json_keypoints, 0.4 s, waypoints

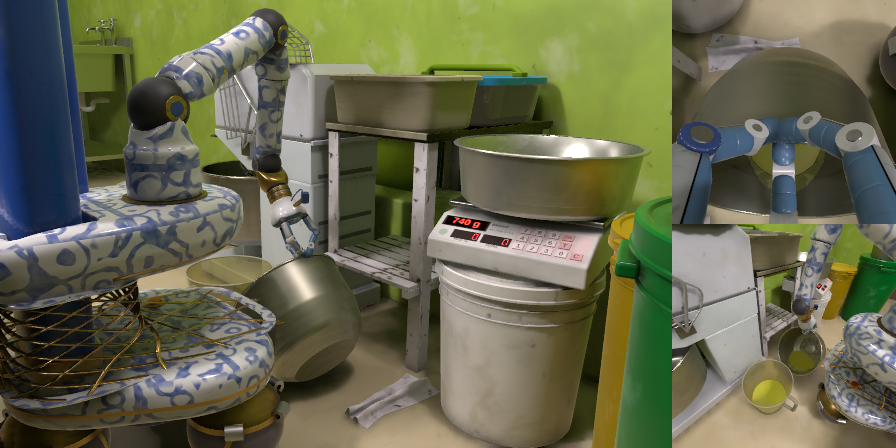R 406 6 331, 1 -58 -82, -86 40 -30, 2, tips 0 -10 143, 5 -1 139, -10 5 148. Camera -413 -1027 769, 64 72 -26, 75 -66 1
{"arm": {"points": [404.8, 75.8, 429.4, 415.6, 2.1, 334.6, 397.0, 10.8, 328.2], "thumb": [0.0, -9.7, 142.5], "index": [4.9, -1.3, 139.2], "middle": [-10.1, 5.4, 148.2]}}

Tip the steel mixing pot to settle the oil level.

{"arm": {"points": [404.0, 15.1, 426.2, 415.6, -50.7, 325.3, 388.7, -36.0, 317.6], "thumb": [0.0, 4.5, 133.7], "index": [-10.8, -6.4, 128.8], "middle": [20.1, -11.3, 123.5]}}
